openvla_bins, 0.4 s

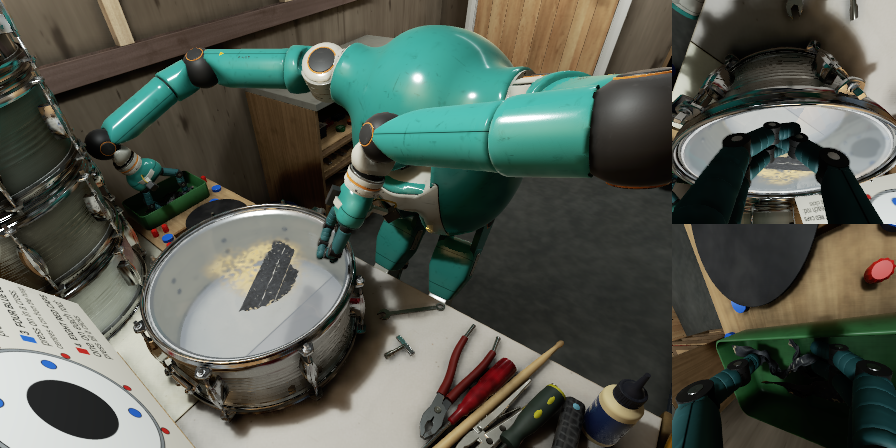R -455 -77 1057, 37 46 81, -65 75 -12, 55, tips 0 -34 145, 12 37 146, -12 38 147. L -15 53 665, -36 76 54, 1 59 -81, 0, tips 0 -5 139, 12 9 138, -12 2 143. Base. Camera 1378, -7 -77 -64

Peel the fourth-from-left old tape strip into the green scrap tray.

127 127 126 122 125 133 115 128 126 129 128 130 128 128 130 128 128 128 128 128 128 128 0 128 128 128 128 128 128 128 128 128 128 128 128
